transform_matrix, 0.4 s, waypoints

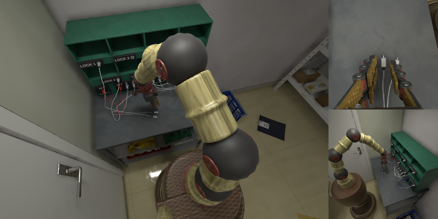R 528 104 896, -4 -19 -98, -98 21 0, 25. Base. Camera 44 178 1697, 48 -13 -87, -26 -97 0
matrix: -0.209 -0.977 -0.039 0.528 -0.958 0.213 -0.193 0.104 0.197 -0.003 -0.980 0.896; gripper: 0.025
base: 0.000 0.000 0.000

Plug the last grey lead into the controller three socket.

matrix: -0.227 -0.973 -0.040 0.534 -0.955 0.231 -0.186 0.121 0.190 -0.004 -0.982 0.827
